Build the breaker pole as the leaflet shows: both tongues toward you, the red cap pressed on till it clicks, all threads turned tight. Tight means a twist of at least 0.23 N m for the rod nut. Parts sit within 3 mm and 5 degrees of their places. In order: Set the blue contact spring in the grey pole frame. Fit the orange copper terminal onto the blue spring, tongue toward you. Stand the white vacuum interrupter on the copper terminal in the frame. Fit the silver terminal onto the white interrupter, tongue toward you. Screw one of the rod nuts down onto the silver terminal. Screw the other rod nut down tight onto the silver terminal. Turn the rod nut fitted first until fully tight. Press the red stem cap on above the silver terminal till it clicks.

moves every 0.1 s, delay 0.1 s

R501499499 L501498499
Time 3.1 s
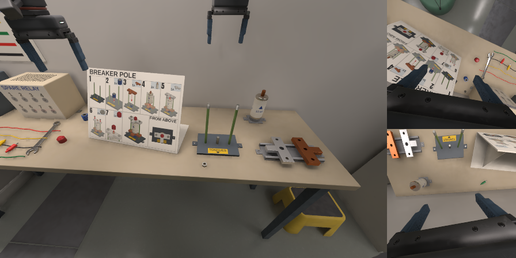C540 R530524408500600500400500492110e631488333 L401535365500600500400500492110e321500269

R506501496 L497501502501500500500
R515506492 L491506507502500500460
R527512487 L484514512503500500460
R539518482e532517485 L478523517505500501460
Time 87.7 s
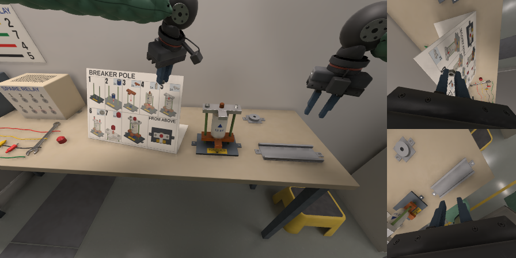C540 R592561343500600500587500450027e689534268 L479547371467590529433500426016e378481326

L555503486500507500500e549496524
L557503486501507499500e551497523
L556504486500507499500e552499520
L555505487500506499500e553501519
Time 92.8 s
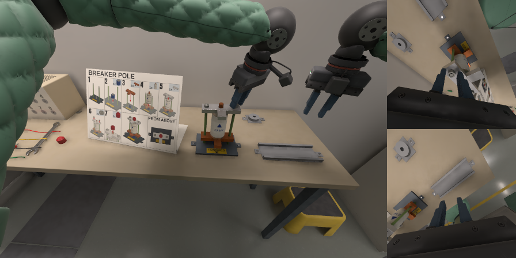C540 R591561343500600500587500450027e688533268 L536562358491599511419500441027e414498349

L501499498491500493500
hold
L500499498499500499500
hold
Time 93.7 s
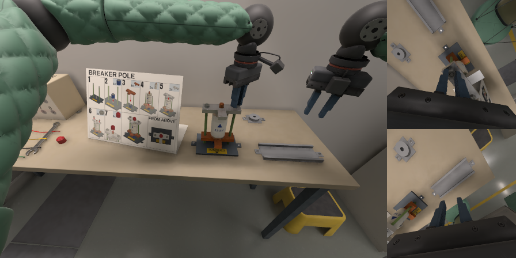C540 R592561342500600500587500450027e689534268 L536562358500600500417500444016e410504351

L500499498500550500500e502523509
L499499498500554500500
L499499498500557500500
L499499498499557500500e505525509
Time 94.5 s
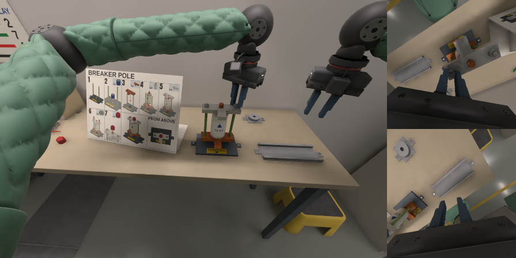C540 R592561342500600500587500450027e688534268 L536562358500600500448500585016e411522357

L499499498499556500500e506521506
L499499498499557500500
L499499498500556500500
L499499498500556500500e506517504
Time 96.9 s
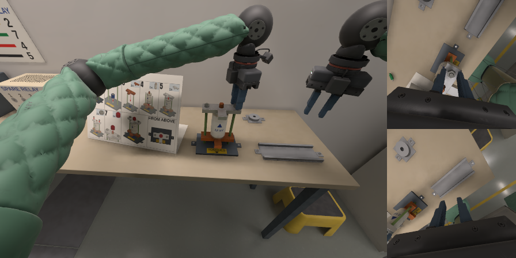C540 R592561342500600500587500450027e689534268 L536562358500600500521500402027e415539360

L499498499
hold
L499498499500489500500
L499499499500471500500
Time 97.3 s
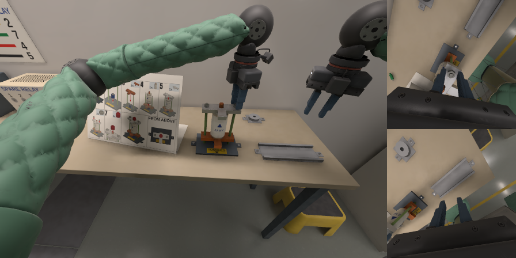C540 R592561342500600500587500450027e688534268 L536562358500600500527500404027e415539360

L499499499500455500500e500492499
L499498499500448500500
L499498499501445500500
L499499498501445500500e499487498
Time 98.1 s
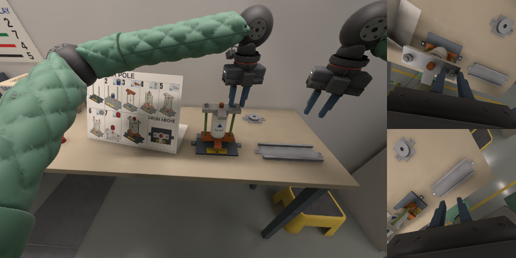C540 R592561342500600500587500450027e688534268 L536563358500600500596500528027e412527358

L499498499500444500500
L499499499500444500500e502486497
L500498499500445500500
L499498499500444500500e503483496
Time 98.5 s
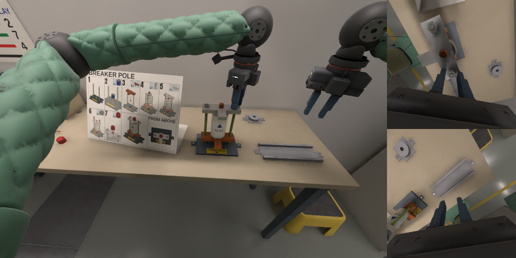C540 R592561342500600500587500450027e689534268 L536563358500600500542500591027e411520356

L499498499500445500500
L499498499500444500500e502482495
L499499498500445500500
L499498498500445500500e503481494
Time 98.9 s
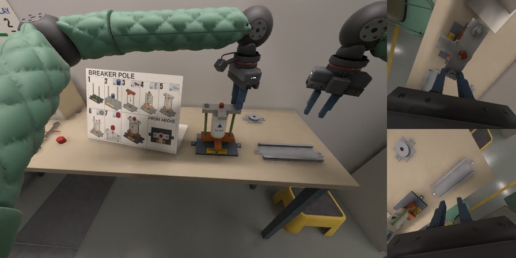C540 R592561342500600500587500450027e688534268 L536562358500600500461500592027e410511354

L499498499500444500500
L499498499500444500500
L499499499500445500473e505479493
L499498499500454500500
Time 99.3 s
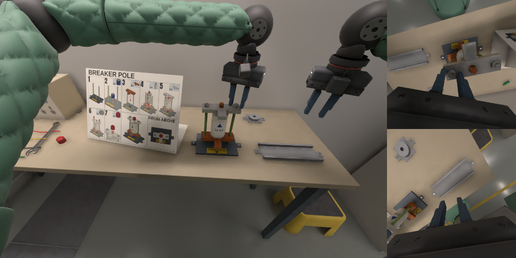C540 R592561342500600500587500450027e689534268 L536563358500600500405500532027e410501350

L499498498500472500500
L499499499500486500500
hold
hold
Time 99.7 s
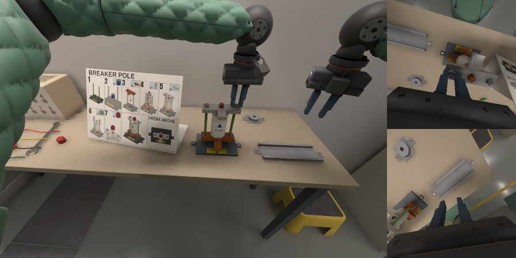C540 R592561343500600500587500450027e688534268 L536562358500600499400500505016e410498349

hold
hold
L499499499500520500500
L499499499500540500500e503521510
L499499499500550500500
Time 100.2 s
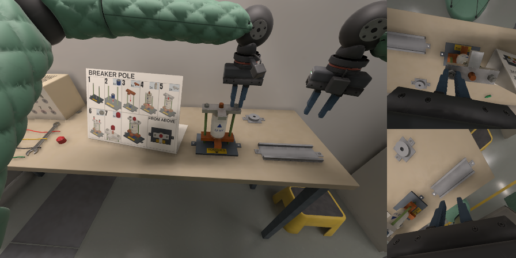C540 R592561343500600500587500450027e688534268 L536562358500600499406500533016e410501350

L500499499500554499500e503527511
L500499499500556499500
L500499499500557499500e504527510
L500499498500555500500
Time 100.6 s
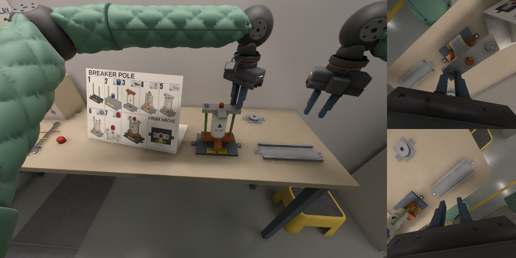C540 R592561342500600500587500450027e689534268 L536562358500600500461500592016e410511354

L500499498500556500500e505523508
L500499498500556499500
L500499498499556499500e504523507
L500499498499556500500
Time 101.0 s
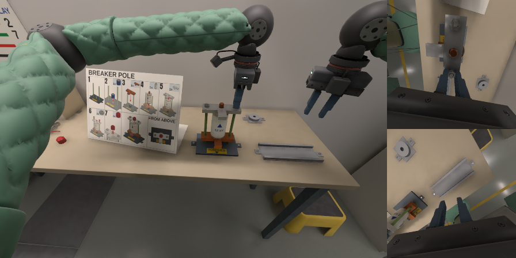C540 R592561342500600500587500450027e689534267 L536562358499600500542500591016e411520356

L500499498500557499500
L500499498500557499500e506523506
L500499498499557499500
L500499498499556499500e504518504
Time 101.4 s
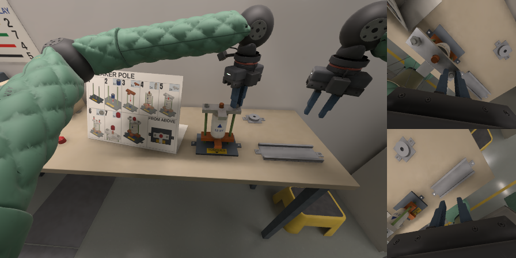C540 R592561342500600500587500450027e689534267 L536563358500600500596500529016e412528358

L499499498500557499500
L499499498500556500500
L499499498500556500500e506518504
L499499498499556500500
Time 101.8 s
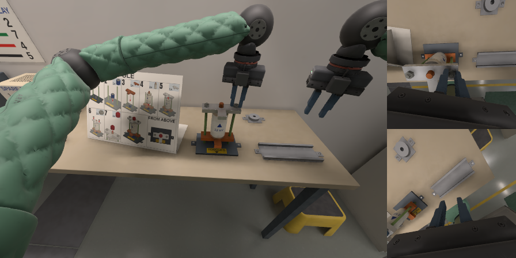C540 R592561342500600500587500450027e688534267 L536562358500600500585501448016e413534359

L499499498499557500500
L499499498499553500511e504512502
L499499498499537499500e501497500
L499499498499520500500e497486498
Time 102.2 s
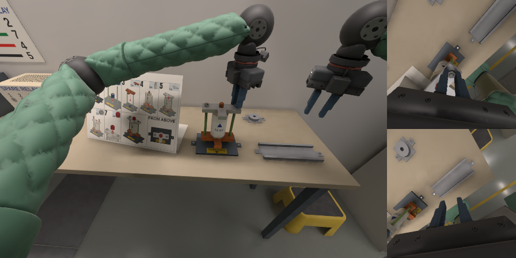C540 R592561342500600500587500450027e688534267 L536563358500600500529500404027e414536360

L499498498500509500500
hold
hold
hold
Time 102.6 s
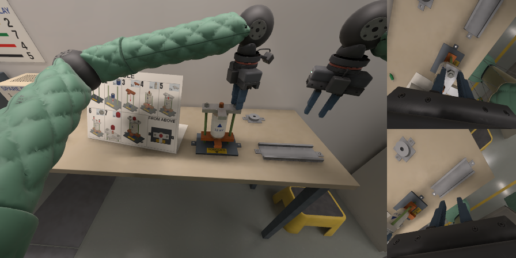C540 R592561342500600500587500450027e688534268 L536562358500600500521500402027e413533359

hold
hold
L499499499500481500500
L499499499500461500500e500492499
L499498499500450500500
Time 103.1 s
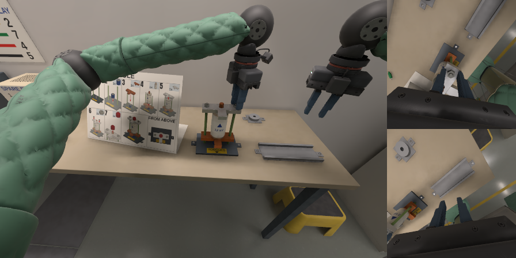C540 R592561342500600500587500450027e688534268 L536563358500600499539500408027e413531359

L499498499501447500500e501487498
L499499499501446500500
L499498499500445500500e500485497
L499498499500445500500
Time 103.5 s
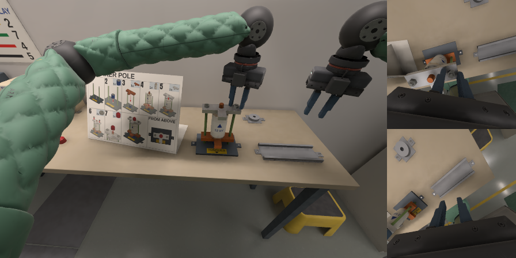C540 R592561342500600500587500450027e689534268 L536563358500600500593500464027e411525358

L499498499500444500500e500484496
L499499499500443500500
L499498499501444500500e501484496
L499498499500445500500
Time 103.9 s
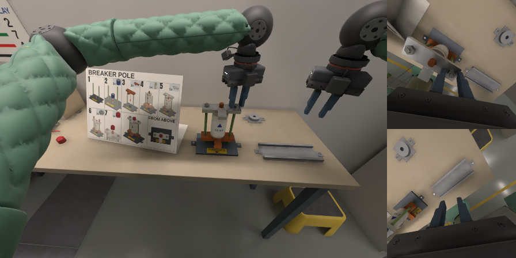C540 R592561342500600500587500450027e688533268 L536563358500600500589500546027e410516355

L499498498500444500500e502482495
L499499499500444500500
L499498499500444500500e503480494
L499498499500444500500
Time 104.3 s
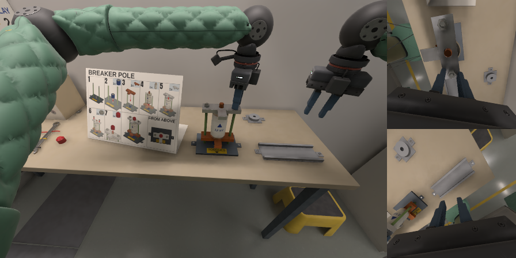C540 R592561342500600500587500450027e689534268 L536563358500600499524501597027e410507352

L499498498500444500500e505479493
L499499498500445500500
L499498499500445500500e507479492
L499498499500444500500
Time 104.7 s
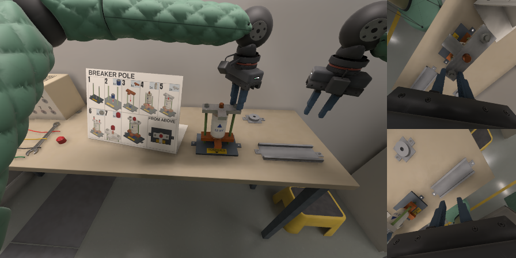C540 R592561342500600500587500450027e689534268 L536563358500600499444500583027e411497348

L499498499500444500500e508477490
L499498499500443500500
L499498499500444500500e511475489
L499499499500444500500
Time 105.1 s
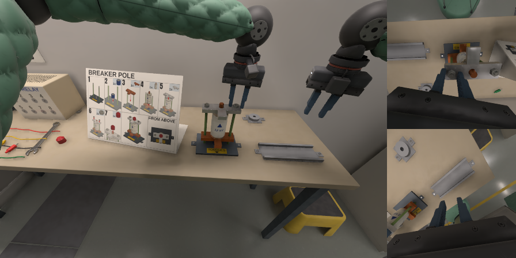C540 R592561342500600500587500450027e689533268 L536563358500600499401500513027e413484342

L499498499501445500500e513475487
L499498499500445500500
L499498499500447500473e516474484
L499499499500463500500
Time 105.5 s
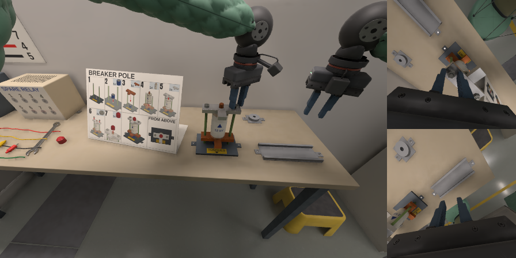C540 R592561343500600500587500450027e688534268 L536563358500600499424500435027e417472335

L499498498501479500500
L499498499500491500500
hold
L499498499500500500500
